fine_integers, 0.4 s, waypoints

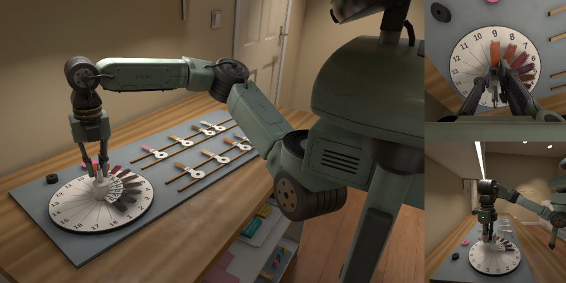R 726 129 81, 1 -1 -100, -49 -87 0, 17. Base. Camera 120 564 518, 46 -76 -45, -85 -53 3
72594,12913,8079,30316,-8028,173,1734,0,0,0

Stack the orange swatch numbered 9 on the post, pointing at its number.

72601,12909,8079,30319,-8026,119,3234,6,-3,-1
